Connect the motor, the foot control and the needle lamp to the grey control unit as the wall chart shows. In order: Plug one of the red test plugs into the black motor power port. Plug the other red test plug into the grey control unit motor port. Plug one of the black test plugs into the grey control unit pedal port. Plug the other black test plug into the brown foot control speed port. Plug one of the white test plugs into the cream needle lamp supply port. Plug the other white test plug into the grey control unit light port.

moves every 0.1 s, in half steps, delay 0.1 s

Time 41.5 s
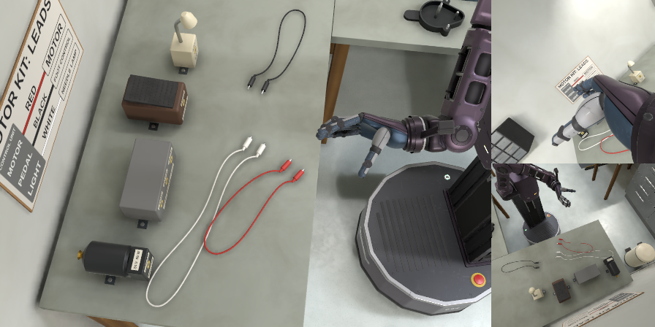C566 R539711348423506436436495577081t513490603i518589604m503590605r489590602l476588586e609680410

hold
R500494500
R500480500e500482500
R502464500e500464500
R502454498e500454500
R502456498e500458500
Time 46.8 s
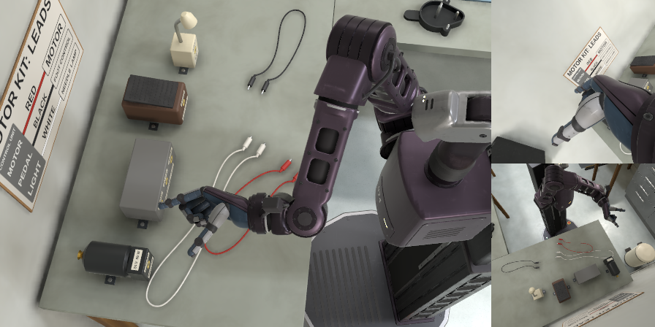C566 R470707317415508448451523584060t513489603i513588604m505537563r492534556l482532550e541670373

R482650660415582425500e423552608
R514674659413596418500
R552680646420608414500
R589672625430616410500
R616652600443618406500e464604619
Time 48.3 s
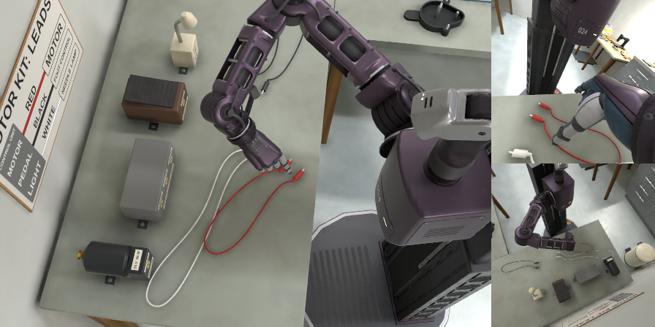C566 R511779378519597518569500428060t513489603i513588604m505537563r492534556l482532550e521716435

R502502500t500504501i500496501
R507522503500498500500t500509499i499490496
R510548508500496500500t500512495i500488491
R516572515500494500500t500513489i500490489
R518582516500494500500t500512488i501491489
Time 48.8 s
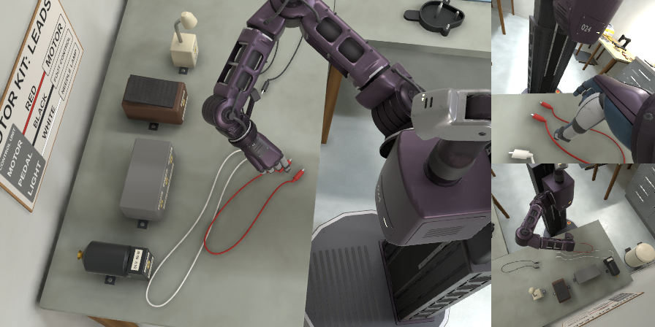C566 R512784379518597518571500429045t513498603i512576602m505537563r492534556l482532550e521719435

R516574515500494500500t501512491i501490494
R513558511500494500500t501511496i501490497
R508532506t501510498i501494499
R504512501500498502500t500504500i500495500
Rt500501500i500496500
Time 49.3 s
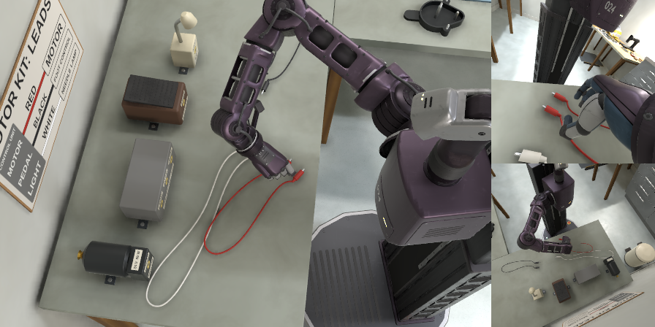C566 R515801383518596519574499433020t514516591i514562592m505537563r492534556l482532550e519727435

hold
Rt500501500
Rt499500499i500498499
Rt500504498i501494498m500500498r500500498l500501499
R503498497t500501500i500499500m500500499r500500499
Rt501504499i501497499m500500499r500500499
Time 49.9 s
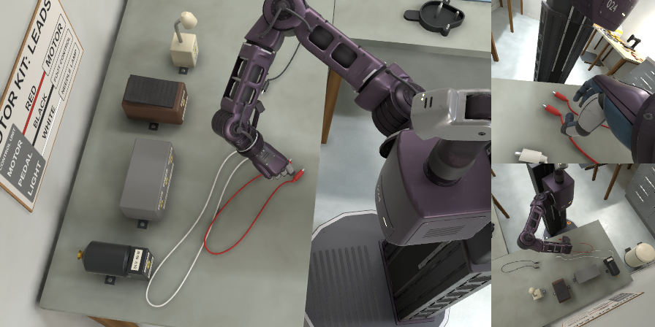C566 R515801383517597519574500433013t514520590i515555590m505537562r492534555l482533550e519727436

Rt500501501i499503501m500500501r500500501
Rl500499501
Rt500499501
R504508499i500501500
R509524502e501518504
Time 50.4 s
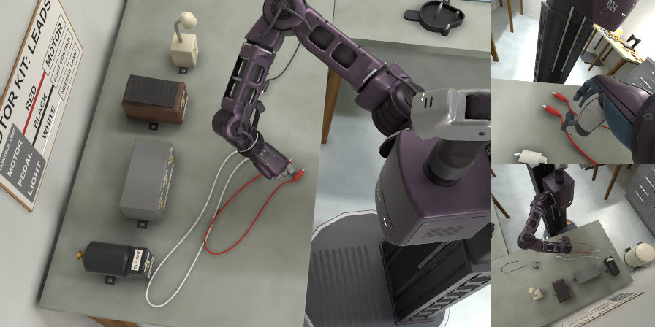C566 R516801382517597519574500433013t514521591i514558592m505537562r492533556l482532550e519726436

R514540507500502500500e504536509
R516548509e510546518
R516548509e507542513
R512542506e504528507
R507534504e500518502
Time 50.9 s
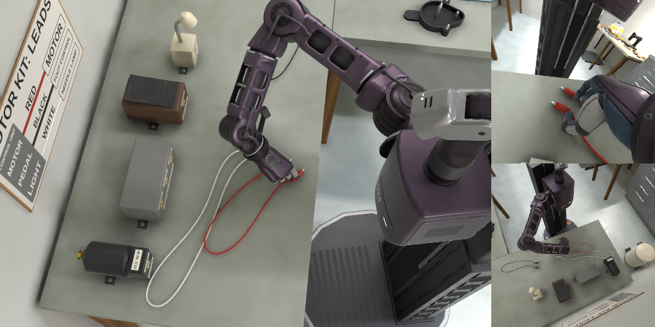C566 R519812384518597519573500432014t514521591i514558591m505537562r492533556l482532550e520735438

R505524503e500520502
R505524503t501505500i500498502e503520503
Ri500498503
Rt500504501
R504510501i500496501
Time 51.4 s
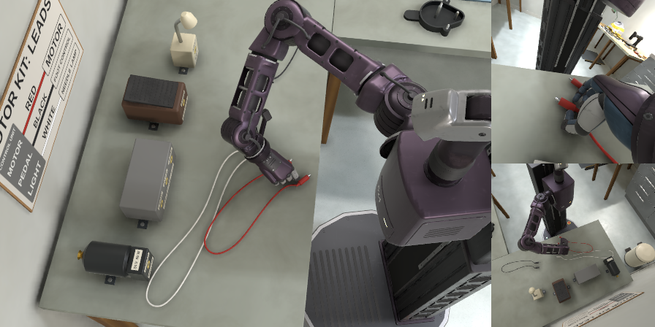C566 R519815385517597519573500432010t515523589i515554591m505537562r492533556l482532550e520738438

Rt499503501i500496501
Rt499500501i500496501
Rt499498501i500496501
Ri500496501
hold
Ri500496501
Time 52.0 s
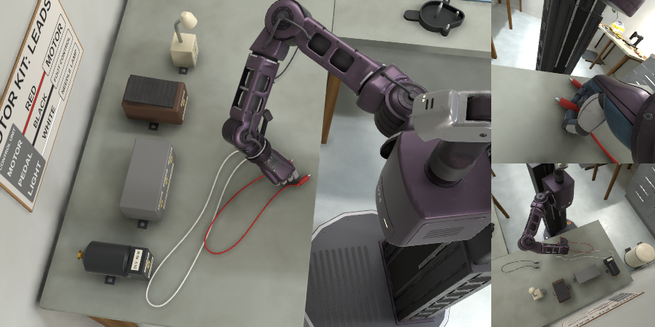C566 R520815385517597519573500432007t515523589i515549591m505537562r492533556l482532550e521738438

hold
Ri500496501
Ri500501501
Rt500502500i500499499m500500499r500500499l500501499
Rt500505499i500497498m500500497r500500497l501500498
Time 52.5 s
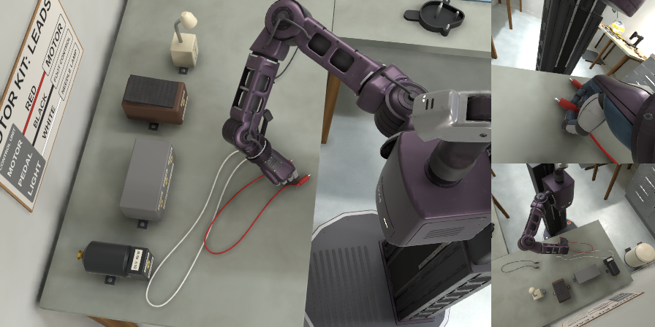C566 R520815385517597519574500432006t515523589i516547591m505537562r492533556l482532550e521738438

Rt500506499i501495498
Rt500504500m500500497l501500498
Rm500500497r500500498l501500498
Rr500500498
Rm500500497r500500498l500500498
hold
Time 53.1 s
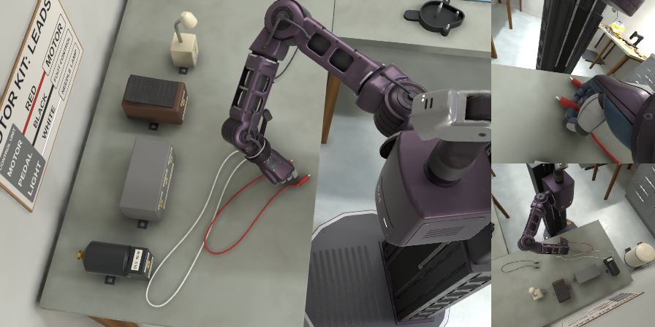C566 R520815385517597519573500432003t515527589i516547590m505537557r492533552l483533547e521738438

R502502500m500500498r500500498l500500498
R499488496m500500498r500500498
R498476492499494502500
R494466485496482509500m500501498r500501498l500501499
R491464478493472516500t499500500i500496499
R487464470494468518500t499499500i500497499m500500501r500501500
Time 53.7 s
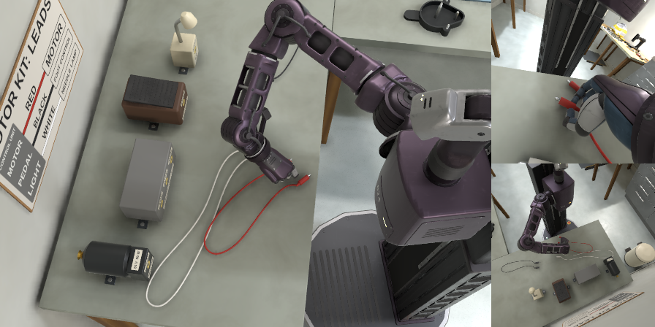C566 R519811384513597518577501436003t515527590i516547591m505537554r492533549l482533544e520736438

R482464465494466518500r499502500l500501500
R478466458494466518500m500500502r499501501
R475468454492466518500t501503499i501496499m500500502l500500501
R473472453492466518500
R472476451492466520500
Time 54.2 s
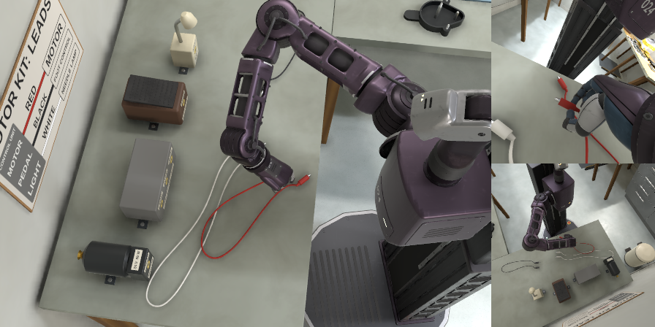C566 R513802374492599513592512462004t514525590i516547591m505537555r491535549l482534544e515730431

R472480449492468520500
R470482450492468518500
R470484450492466518500e477480454
R470486450492466520500
R469488448492466520500
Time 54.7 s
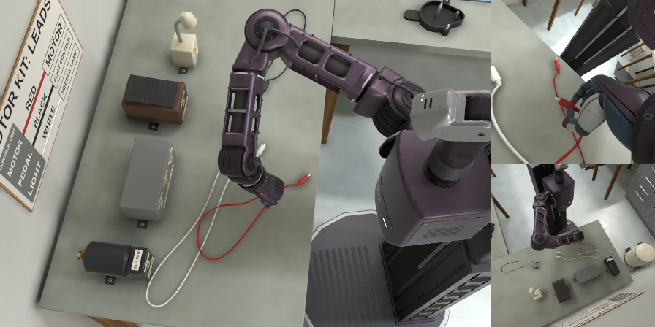C566 R504797361473596501596526489004t515526590i516547592m505537556r491535549l482534545e508726420

R467490448492466518500e484476450
R468490450494468518500e487472452
R466492450494468520500e488482458
R468494450492466520500e489494461
R468496450492466518500
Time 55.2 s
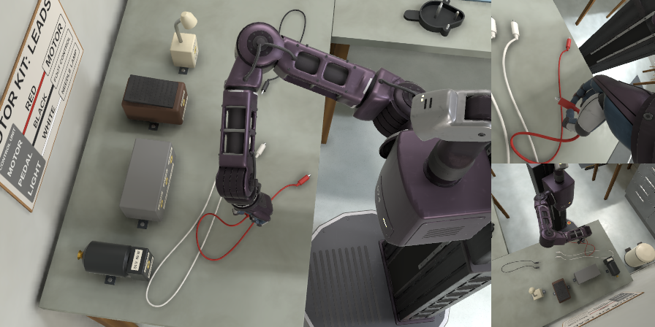C566 R495794348460590485589543515004t515526590i516547592m505537556r491535549l482534545e504720408

R466498450492466518500
R464500451492466520500
R464502451492466520500
R464502451492468518500
R462504453492468518500
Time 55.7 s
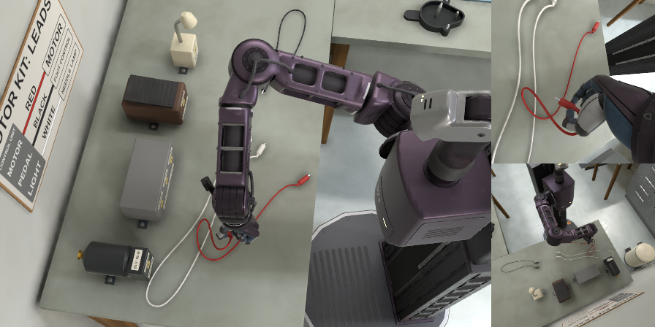C566 R485794335453581465572558537004t515526590i516547592m505537556r491535549l482534545e501721399

R460508454492466520500
R461510456492466520500
R461512458492466520500t500504498i501495497m500500499
R460514462492468520500i501494497r500501499l500501499
R462516468492468518500t500505498m500500498r500501498
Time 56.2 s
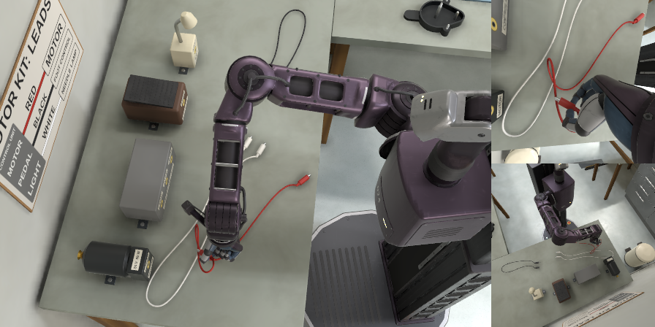C566 R474796323453570446548571551004t515526590i516547592m505537556r491535549l482534545e499725392

R466516477492466518500t500505497i500493496l500501498
R472518486492466520500t500506497m500501498
R476518493492468520500i501493496
R481514498495474515500t500503498i501495497
R490506500498486509500t500501499i501497498m500500501
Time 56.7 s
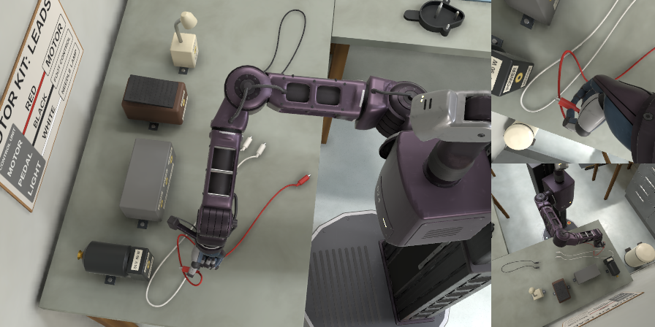C566 R466800317462558429519581556003t515526590i515546592m505538553r491536548l481535543e498731392

R500500500m500499502r500500501l501499501
Rl501499502
R503498497500500500500m500499502r500499502
hold
hold
hold
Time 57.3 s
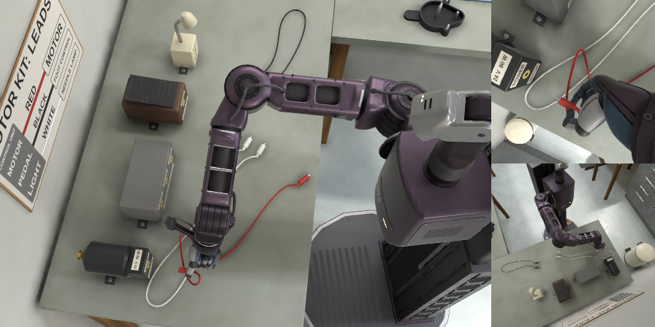C566 R464801317464556426512582556003t515526590i516547592m505537556r491535549l482534545e498732393

R489502505
R473506508500502500500
R467508510
R473506508500502498500
R485502506
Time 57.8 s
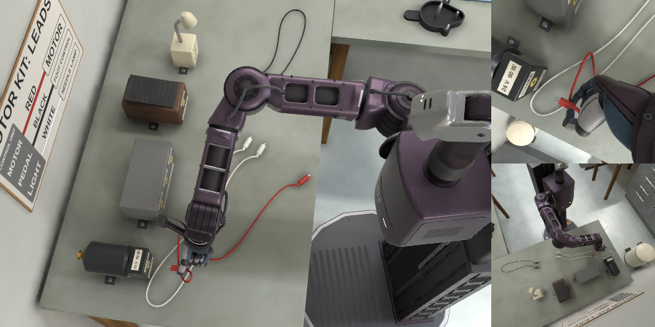C566 R459802318464556426513582556003t515526590i516547592m505537556r491535550l482534545e498734393

hold
hold
hold
R484508502
R468516503
R466514504500500502500
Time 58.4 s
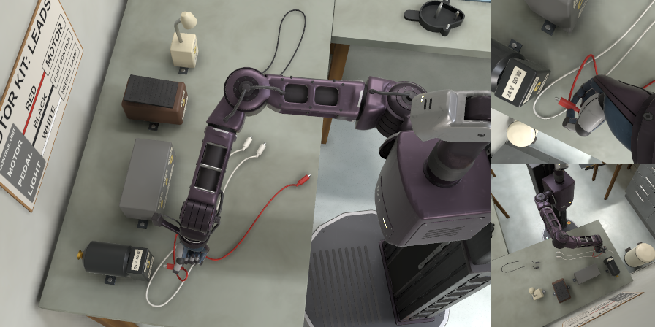C566 R456803319464557426514582556003t515526590i516547592m505537556r491535550l482534545e498736393

R474504502
R482498502
R486498501
R488500501
R487500499
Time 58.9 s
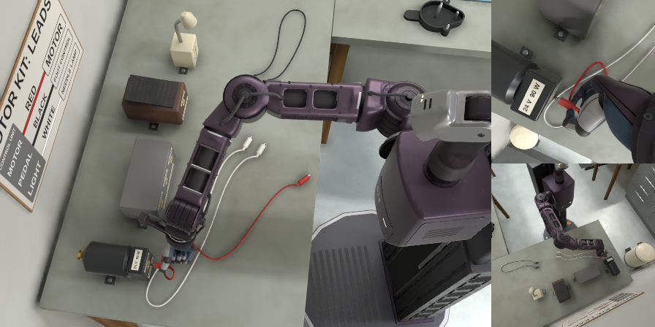C566 R449805320463556426513582556003t515526590i516547592m505537556r491535550l482534545e498739391

hold
R498498500t500503499i500495498
R498498500t501503499
Rt501504499i501494498m500501499r500501499
Rt502507497i502491496l500500499
